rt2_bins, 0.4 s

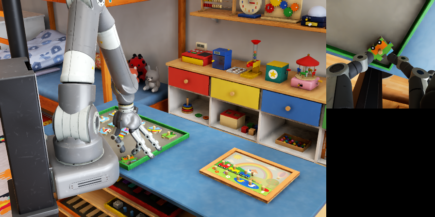R 305 289 62, 0 0 -100, 69 -72 0, 29, tips 0 -27 176, 30 124 157, 0 25 178, -30 119 162. Base. Camera -130 -1078 845, 37 84 -39, 91 -40 -2

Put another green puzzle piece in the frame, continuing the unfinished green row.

0 128 128 123 128 128 128 223 128 131 128 128 128 128 128 124 128 128 129 127 128 128 128
